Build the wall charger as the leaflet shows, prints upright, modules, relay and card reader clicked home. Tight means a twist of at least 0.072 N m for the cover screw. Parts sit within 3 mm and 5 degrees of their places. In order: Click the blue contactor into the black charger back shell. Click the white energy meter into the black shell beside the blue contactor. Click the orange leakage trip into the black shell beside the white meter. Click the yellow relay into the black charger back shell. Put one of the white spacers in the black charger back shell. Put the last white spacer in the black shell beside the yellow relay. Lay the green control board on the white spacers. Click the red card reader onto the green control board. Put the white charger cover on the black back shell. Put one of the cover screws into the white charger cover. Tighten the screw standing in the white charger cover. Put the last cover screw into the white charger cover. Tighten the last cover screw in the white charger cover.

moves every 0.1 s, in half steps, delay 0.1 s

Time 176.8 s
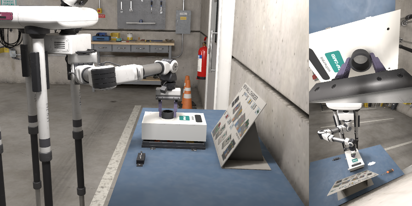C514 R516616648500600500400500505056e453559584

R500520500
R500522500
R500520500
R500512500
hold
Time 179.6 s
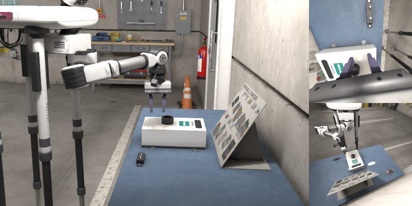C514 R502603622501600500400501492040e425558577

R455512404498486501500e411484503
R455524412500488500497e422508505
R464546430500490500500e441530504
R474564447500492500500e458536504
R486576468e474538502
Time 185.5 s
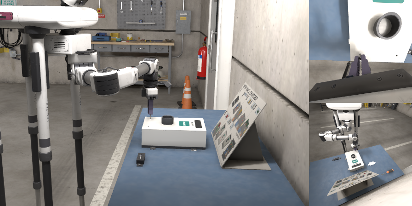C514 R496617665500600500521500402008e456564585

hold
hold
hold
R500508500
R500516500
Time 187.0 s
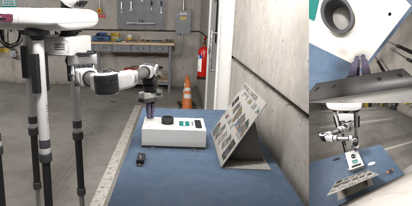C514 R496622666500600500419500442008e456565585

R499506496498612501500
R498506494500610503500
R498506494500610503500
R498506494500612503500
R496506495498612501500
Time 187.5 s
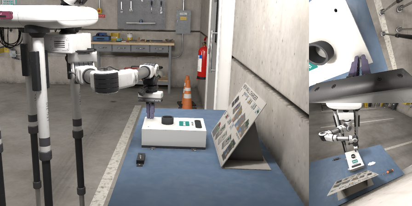C514 R496622666501600501410500544008e455562585

R496506495500612503500
R496506495500610503500
R495506496500610503500
R495506496498612504500
R495506496500612503500e498492501
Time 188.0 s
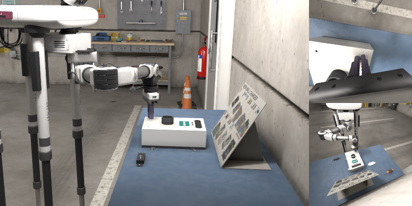C514 R496622666501600501477500597008e455560585

R495506496500610503500
R495506496501610504500
R494506499501612504500e500490500
R494504499500612503500
R494504499500610503500
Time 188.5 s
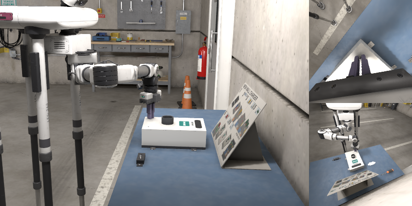C514 R496622665501600500575499566008e455556585

R494504499500610503500e500492500
R497504500501610502500
R497504500501604502500
R497502500501568502500
R497502500501528502510
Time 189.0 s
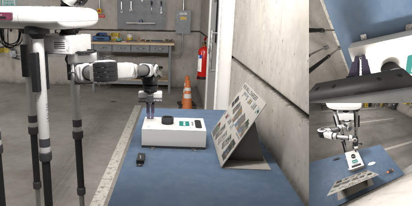C514 R496622665501600500599499487008e455553586

R497500500
hold
hold
hold
hold
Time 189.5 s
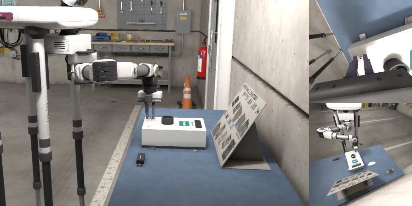C514 R495622665500600500599500484018e454553586

R501500502498492501500
R501500502500454500500
R500500500500412500500
R499500498500388500500
R500500500500382500500e503522498
R501500502500382500500
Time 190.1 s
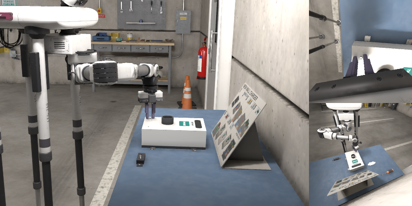C514 R496622665500600500589500545018e455556585

R500502500499382498500
R500502500499382498500
R500500500500382500500
R500500500500384500500e500520497
R500500500500384500500
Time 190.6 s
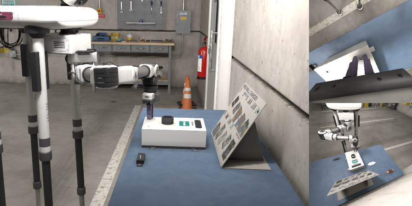C514 R496622665500600500506500600018e455559585

R500500500502382499500
R500500500500382500500
R499500498500382500500
R500500500500382500500
R500500500502382499500e497514500
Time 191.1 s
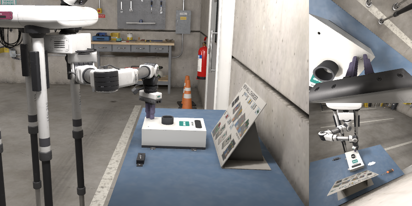C514 R496622665500600500423500563018e456562585

R500500500500382497500
R500500500499382498500
R500498500500384500500
R500502500500384500500
R500502500500382500500
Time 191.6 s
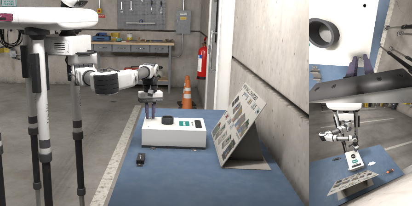C514 R496622665500600500406500465018e455564585

R500500500499382498500
R500498500499382498500
R500500500500382500500
R500500500500382500500
R500500500500382500500
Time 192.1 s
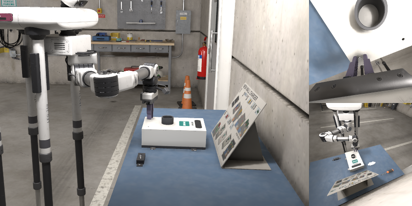C514 R496622665500600500494500400018e456567585

R500500500499382498500
R500500500499382498500
R500500500500390500500
R500500500500430500500
R500500500500472500500
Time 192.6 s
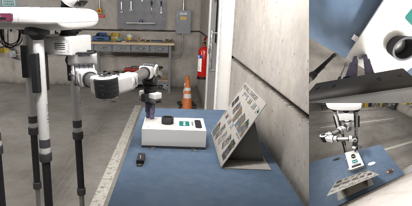C514 R496622665500600500576500435018e456568585

hold
R500500500500500500482
hold
hold
hold
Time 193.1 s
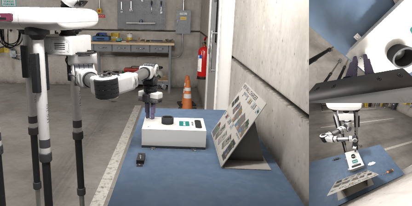C514 R496622665500600500584500445013e456568585

hold
hold
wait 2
R500500500500546500500
R500500500500594500500
R500500500501616502500
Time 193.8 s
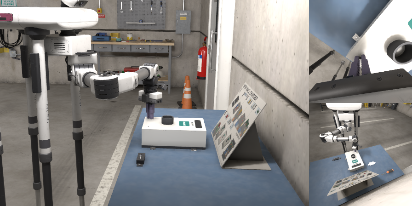C514 R496622665500600500562500422008e456567585

R500500500501616502500
R500500500500618500500
R502500499500618500500e501496502
R500500497500618500500
R500500497500618500500
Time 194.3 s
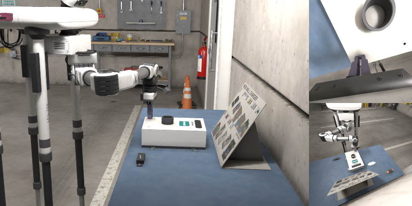C514 R496622666500600500464500407008e456565585

R500500497501618502500
R499500496500618503500
R501500494498618501500
R499500496498618501500
R498500494498618501500
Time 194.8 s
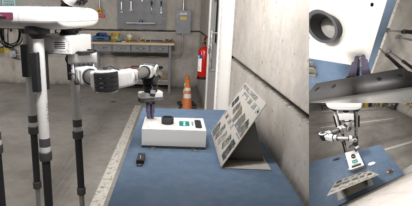C514 R496622666500600501401501484008e455561585

R498500494498618501500
R498500494500618503500
R496500495500618503500
R495500494498618504500
R495500494498618504500
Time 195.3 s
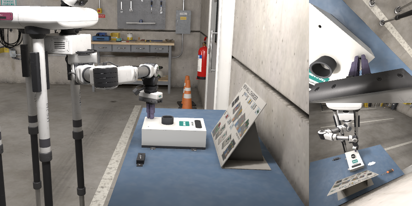C514 R496622666501600501437500578008e455557585

R494500495500618503500
R495500496500618503500
R495500496500618503500
R493500498501618504500
R493500498501618504500
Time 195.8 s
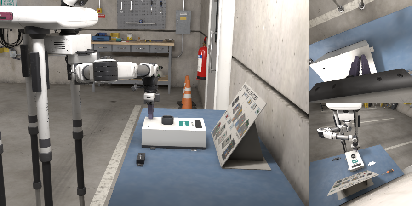C514 R496622665501600500536499593008e454552586

R494500499501616504500e498484504
R494500499500616503500
R494500499500618503500
R496500501500618503500
R496500501500610503510e501480504
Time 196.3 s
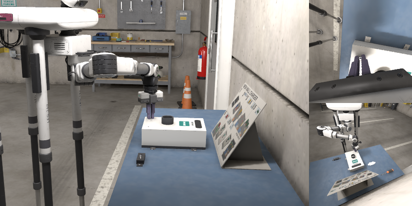C514 R496622665501600500597499526008e454547587

R497500500501570502500
R498498501501528502500
hold
R500500500500492500500
R500502500500454500500
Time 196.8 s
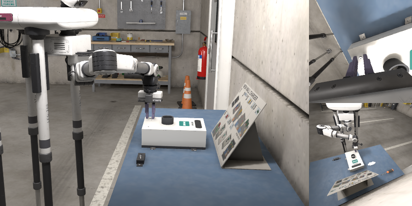C514 R496622665500600500599500484018e454545588

R500500500500410500500
R500500500500388500500
R500500500499384498500
R500500500499382498500e504530495
R500500500500382500500
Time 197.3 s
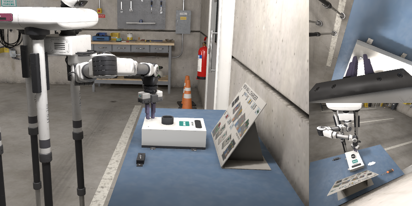C514 R496622665500600500578500562018e454548587

R500500500500382500500
R500500500499382498500
R500500500499382498500
R500500500500382500500
R500500500500382500500
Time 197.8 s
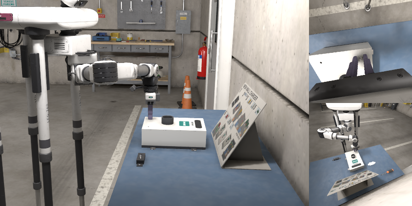C514 R496622665500600500485500599018e455554586

R500500500500382500500
R500500500500382500500e502524496
R500500500499384498500
R500502500499384498500
R500500500500382500500
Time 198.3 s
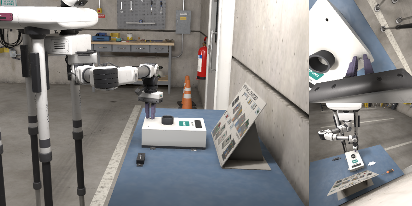C514 R496622665500600500407500537018e455559585

R500500500500382500500
R500500500500382500500
R500500500500382500500e503522500
R500500500500382500500
R500500500500382500500
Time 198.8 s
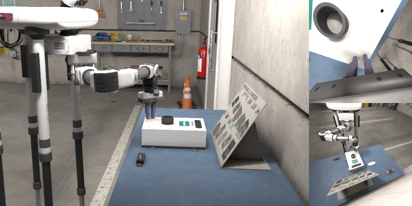C514 R496622665500600500422500438018e455562585

R500500500500382500500
R500500500500384500500
R500500500499384498500
R500500500499382498500
R500500500500382500500
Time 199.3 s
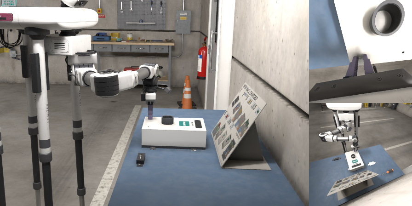C514 R496622665500600500525499403018e456566585

R500500500500382500500
R500500500500390500500e502518499
R500500500500428500500
hold
hold
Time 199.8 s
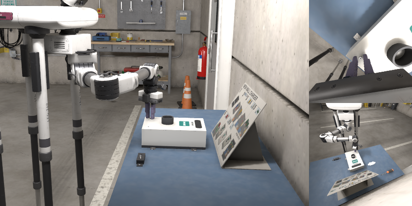C514 R496622665500600500583500445018e456568585

R500500500500500500482
hold
hold
hold
hold
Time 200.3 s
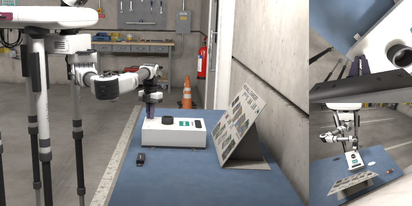C514 R496622665500600500584500445008e456569585

hold
R500500500500546500500
R500500500500594500500
R500500500500616500500
R500500500500618500500
R500500500500618500500e499496498
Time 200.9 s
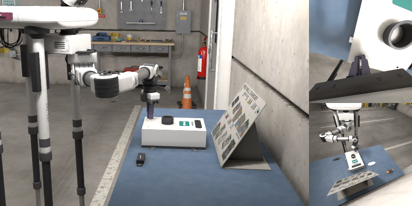C514 R496622665500600500536500407008e456567585

R500500497500618500500
R500500497501618502500
R500500497501618502500
R500500497500618500500
R499500496498618501500e499494498
